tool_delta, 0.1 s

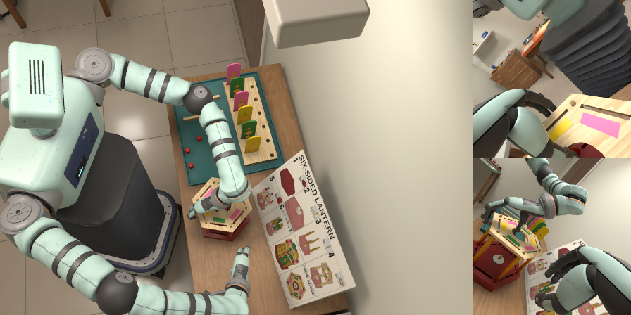R 30 1239 204, 5 95 32, 29 -32 90, 25, tips 13 21 104, 18 58 105, 3 59 105. L -81 1290 365, 0 100 2, 93 0 37, 62, tips 13 -1 105, 21 -75 105, 6 -76 106. Base. Camera 1439, 1 92 39, 100 -2 0

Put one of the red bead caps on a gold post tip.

R500500500500500500501t500500500i500500500m500500500 L500500499500500500501t500499500i499497500m500498499 B500500500
